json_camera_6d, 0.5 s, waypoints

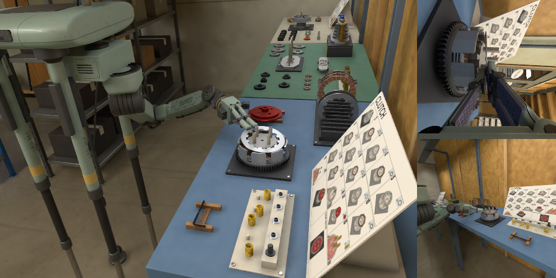R 136 -40 1102, 48 51 -71, -1 -81 -59, 2. Base. Camera 605, -8 -87 -49
{"arm": {"position": [0.136, -0.040, 1.102], "rotation": [0.879, -0.289, 0.378, -0.013, -0.809, -0.588], "gripper": 0.002}, "base": [0.000, 0.000, 0.000]}

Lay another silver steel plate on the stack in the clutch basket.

{"arm": {"position": [0.135, -0.039, 1.103], "rotation": [0.879, -0.291, 0.378, -0.014, -0.808, -0.589], "gripper": 0.017}, "base": [0.000, 0.000, 0.000]}
